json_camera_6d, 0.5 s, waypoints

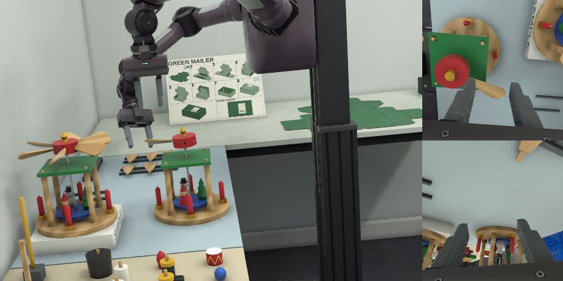R -229 10 2063, 24 87 -43, 89 -2 46, 58. L -159 -99 1661, 9 96 26, -100 9 0, 40. Base. Camera 649, -9 -96 -26
{"right": {"position": [-0.229, 0.010, 2.063], "rotation": [-0.390, 0.487, 0.782, 0.890, -0.018, 0.456], "gripper": 0.058}, "left": {"position": [-0.159, -0.099, 1.661], "rotation": [0.025, 0.260, -0.965, -0.996, 0.091, -0.001], "gripper": 0.040}, "base": [0.000, 0.000, 0.000]}

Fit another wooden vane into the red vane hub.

{"right": {"position": [-0.219, 0.023, 2.223], "rotation": [-0.003, 0.424, 0.906, 0.993, -0.107, 0.054], "gripper": 0.058}, "left": {"position": [-0.159, -0.100, 1.662], "rotation": [0.025, 0.261, -0.965, -0.996, 0.092, -0.001], "gripper": 0.040}, "base": [0.000, 0.000, 0.000]}
